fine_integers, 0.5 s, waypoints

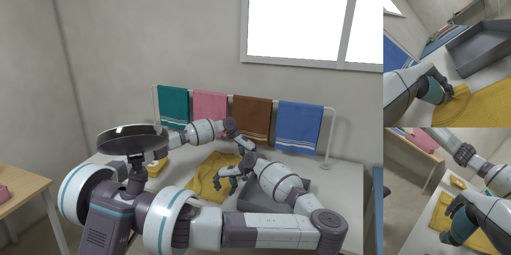R 597 -178 867, 1 14 -99, 11 98 14, 47, tips 21 24 153, 29 91 154, 6 91 155. L 911 -204 855, 1 -7 -100, -5 100 -7, 0, tips 21 -52 154, 37 -62 155, 4 -62 156. Base. Camera -527 -597 1816, 79 42 -44, 44 -90 -4
59670,-17836,86733,1726,31277,2131,4656,2127,2441,15320,2941,9144,15420,596,9129,15458,91136,-20383,85456,-832,31347,-1063,0,2122,-5248,15401,3716,-6167,15473,441,-6222,15552,0,0,0

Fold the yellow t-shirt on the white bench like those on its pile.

59670,-17827,86715,1724,31280,2121,4630,2123,2467,15270,2937,9152,15417,600,9137,15454,91115,-17414,88819,-406,31335,-2312,0,2442,-8125,14205,2848,-4509,14663,644,-5189,15013,5,7,0
